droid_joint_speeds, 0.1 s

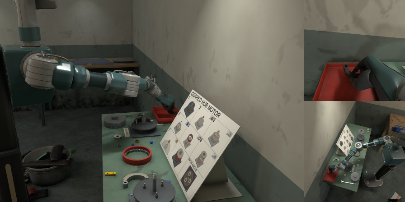R joints 75 0 -95 48 36 -59 119, 756 85 61, 31 34 -89, 74 -67 1, 1, tips 15 36 123, 16 60 125, 7 45 63, -10 42 56, -22 42 51. Torso joints 737. Base. Camera -41 -1104 585, 47 82 -32, 87 -50 1

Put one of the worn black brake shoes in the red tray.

[-0.12, -0.23, 0.01, -0.43, -0.03, 0.17, -0.04, 1.00, 0.000, 0.000, 0.000, 0.000, 0.000, 0.000, 0.000, 0.000, 0.000, 0.000, 0.000, 0.000, 0.000, 0.000, 0.000, 0.000, 0.000, 0.000, 0.00]
